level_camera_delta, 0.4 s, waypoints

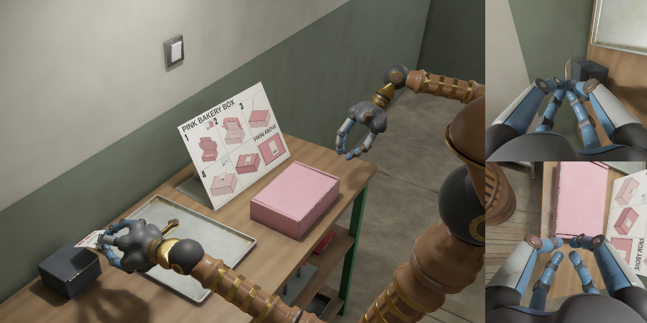R 339 931 1395, -49 84 -23, -34 6 94, 24, tips 0 -22 179, 22 0 179, 0 21 179, -22 0 179. L -347 932 982, -79 32 52, 58 67 47, 2, tips 0 10 179, 11 0 179, 0 -11 179, -11 0 179. Base. Camera 1936, 0 57 82, 100 0 0

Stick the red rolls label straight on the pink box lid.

R501501500500501501501t500499500i500500500m500500500r500500500 L590500540504500506499t500489494i484499491m501517490r516500491 B500500500
